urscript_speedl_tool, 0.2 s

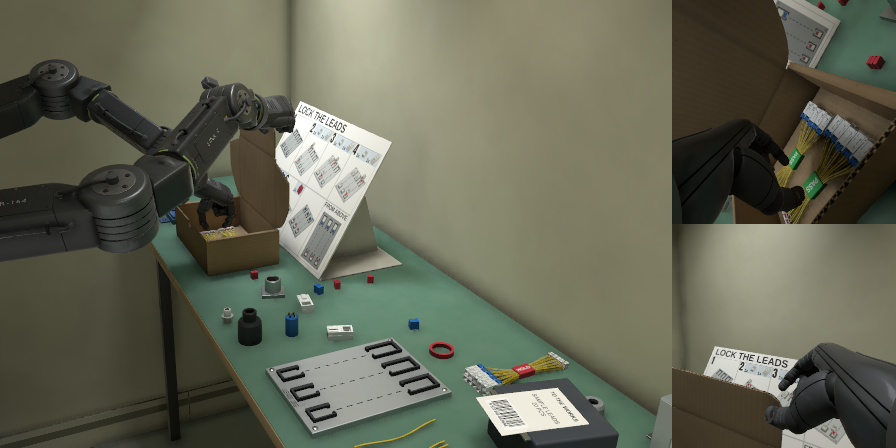R -113 308 1307, -7 67 74, 83 -38 42, 11, tips 13 24 105, 12 58 105, 5 36 63, -8 33 56, -18 33 50. L -237 529 1343, -15 94 29, -92 -3 -39, 16, tips 13 -19 104, 13 -59 105, 5 -37 62, -8 -34 55, -18 -33 50. Base. Camera 593, 1 36 93, 100 -3 0

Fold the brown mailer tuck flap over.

speedl(in_tool([-0.001, -0.019, 0.066, -0.01, 0.00, -0.02]), a=5) # right
rq_move(239) # right
set_thumb([0.000, 0.017, 0.000]) # right
set_index([0.001, -0.015, 0.000]) # right
set_middle([0.000, 0.000, 0.000]) # right
set_ring([0.000, 0.000, 0.000]) # right
set_little([0.000, 0.000, 0.000]) # right
speedl(in_tool([-0.081, -0.010, -0.175, 0.07, 0.65, -0.18]), a=5) # left
rq_move(234) # left
set_thumb([0.001, -0.006, 0.003]) # left
set_index([0.001, 0.010, 0.003]) # left
set_middle([0.000, 0.000, 0.003]) # left
set_ring([0.000, 0.000, 0.000]) # left
set_little([0.000, 0.000, 0.004]) # left
set_base([0.000, 0.000, 0.00])
